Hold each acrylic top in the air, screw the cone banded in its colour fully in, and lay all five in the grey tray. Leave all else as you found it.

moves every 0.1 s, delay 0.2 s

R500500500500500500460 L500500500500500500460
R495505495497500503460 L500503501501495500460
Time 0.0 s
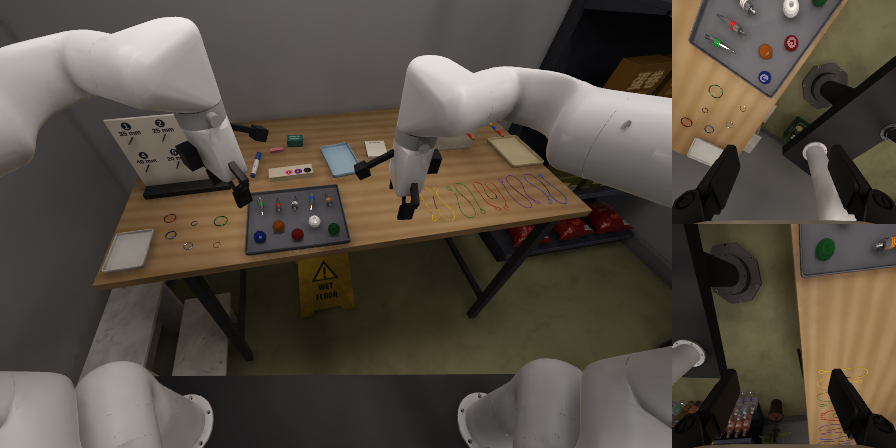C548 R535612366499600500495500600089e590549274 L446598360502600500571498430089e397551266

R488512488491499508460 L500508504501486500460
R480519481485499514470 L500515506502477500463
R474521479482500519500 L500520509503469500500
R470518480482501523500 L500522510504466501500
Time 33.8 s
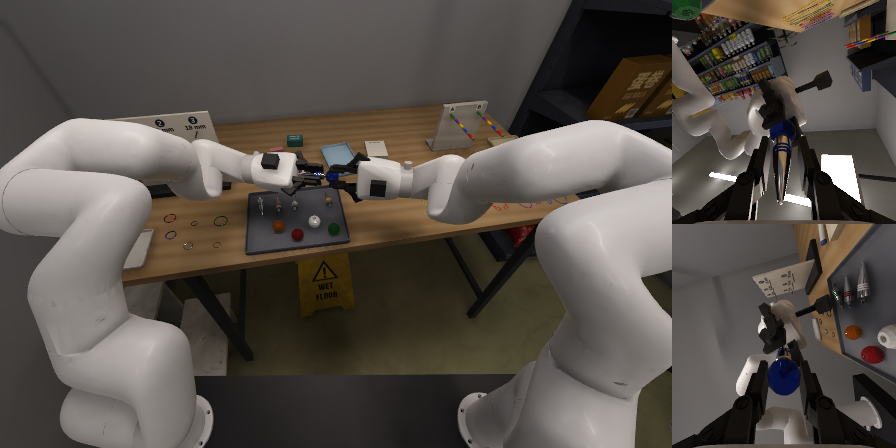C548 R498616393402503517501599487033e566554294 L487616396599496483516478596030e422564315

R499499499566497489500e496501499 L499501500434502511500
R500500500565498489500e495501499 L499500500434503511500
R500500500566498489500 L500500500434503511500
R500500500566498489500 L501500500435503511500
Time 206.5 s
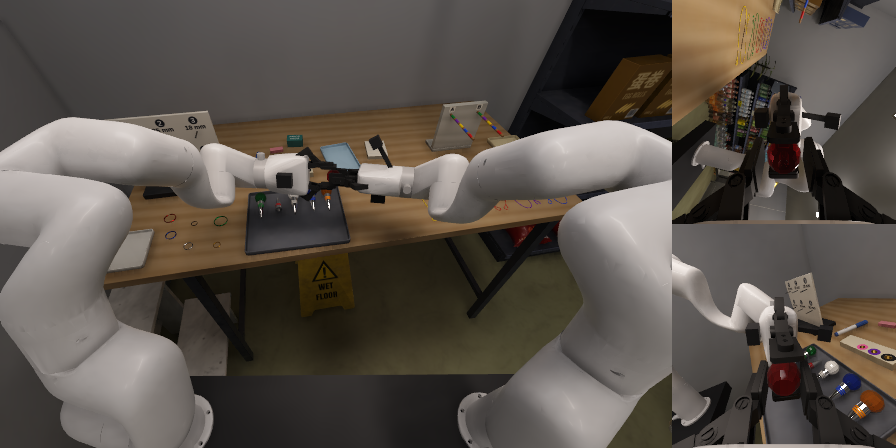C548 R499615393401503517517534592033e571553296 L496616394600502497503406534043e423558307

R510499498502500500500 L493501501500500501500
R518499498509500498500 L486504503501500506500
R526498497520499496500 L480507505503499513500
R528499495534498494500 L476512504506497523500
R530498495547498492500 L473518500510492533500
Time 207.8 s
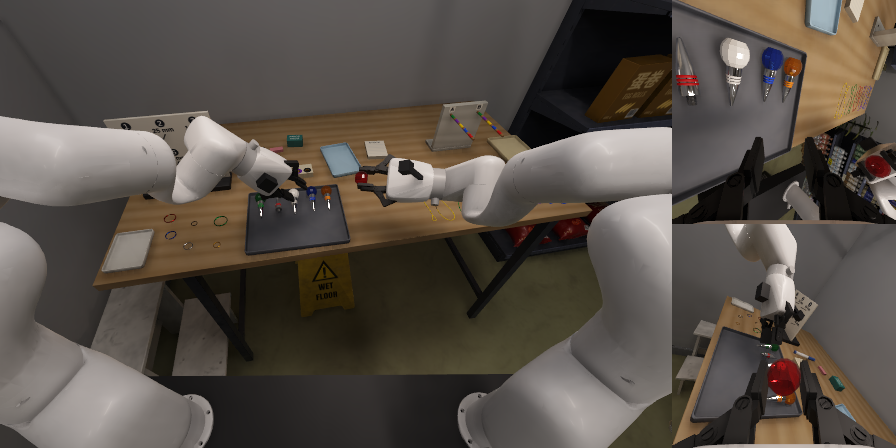C548 R516615390402504517513448584033e577552292 L472630396561576523572435524043e419550284

R500500500 L471520523499501535500
L476518523497504528500
L484515518496504518500
L492513510498503510500
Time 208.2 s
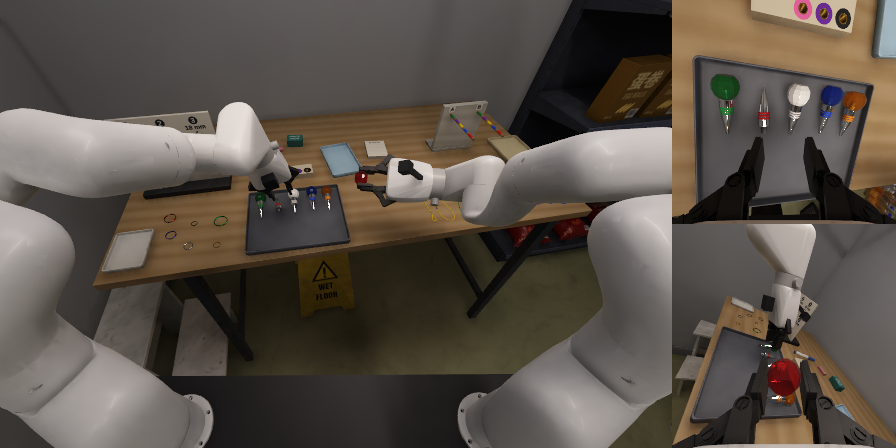C548 R516614390402504517513447584033e577552292 L458638404510596527595483526043e423552290

L497509503
L500504500500500501500
hold
hold
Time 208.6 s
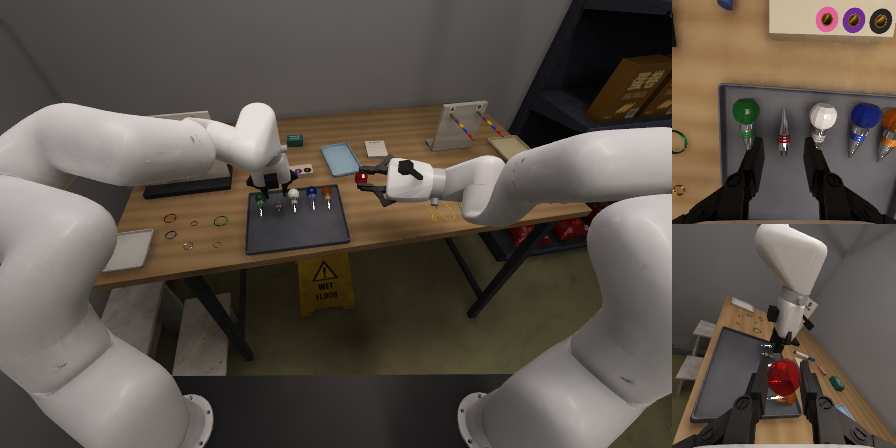C548 R516615390402504517513448584033e577552292 L454643409495597524598500522043e427554297

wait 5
L499509500500501500491
L499518500500502500500
L499527499
L500525500500502500500
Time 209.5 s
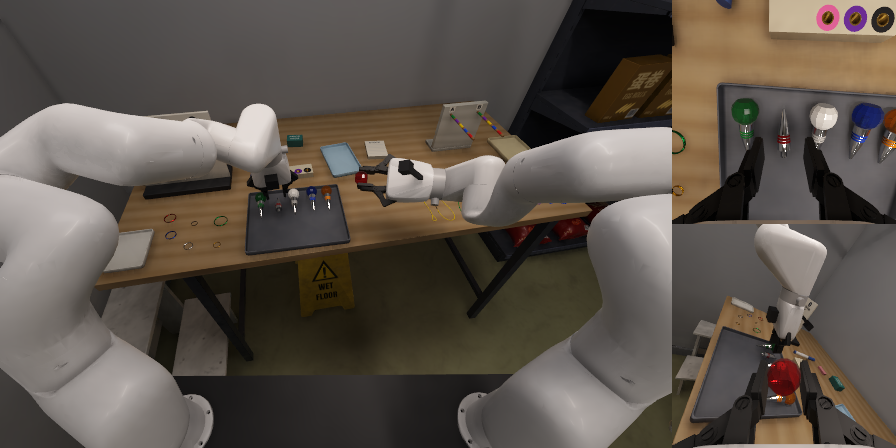C548 R516615391402504517513448584033e577552292 L454644409495597524598500522043e427555298

L500518500
L499512500
L500505500
hold
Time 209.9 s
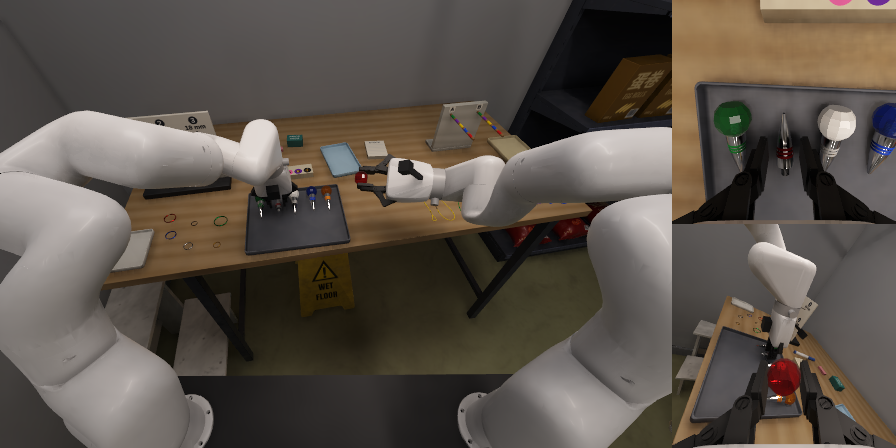C548 R516615390402504517513448584033e577552292 L454653409495597523598500519034e428556301

hold
hold
L501499500500500500466
hold
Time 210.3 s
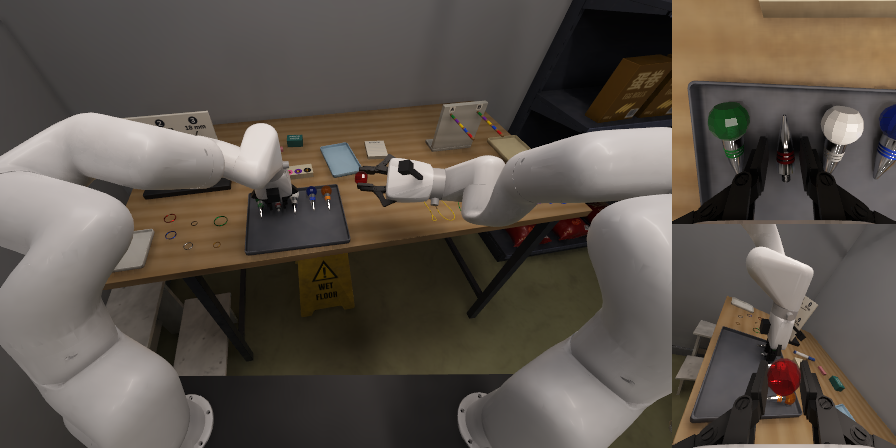C548 R516615390402504517513448584033e577552292 L454654409495597524598500519034e428556301

hold
L500500500
L500498500
L500487500
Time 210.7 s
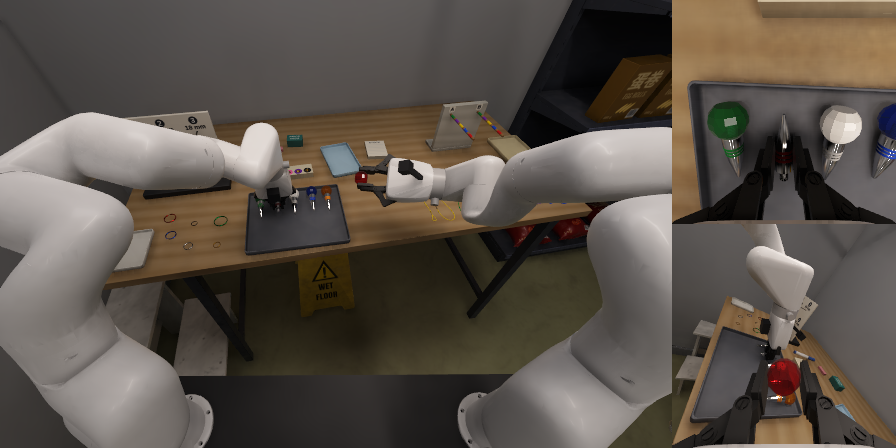C548 R516615390402504517513448584033e577552292 L454654409495597523598500519019e428556301

L501473500501499500500
L506459499502494499500
R499500500 L512455495503486498500
R494500501 L523456490506475496500
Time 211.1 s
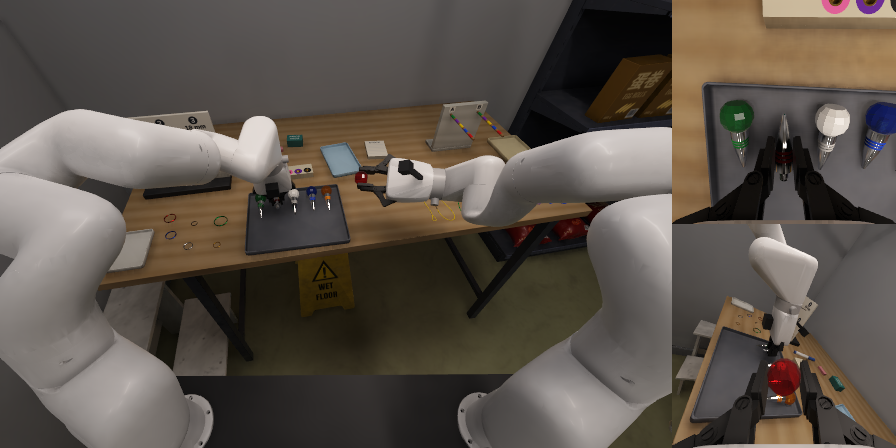C548 R516615390402504517513448584033e577552292 L454648409495597525598500520019e427555299

R487500502 L533459486509465494500
R481501503 L540463482511458493500
R480501503 L542465482512454493500
R480501502 L543464482512453493500
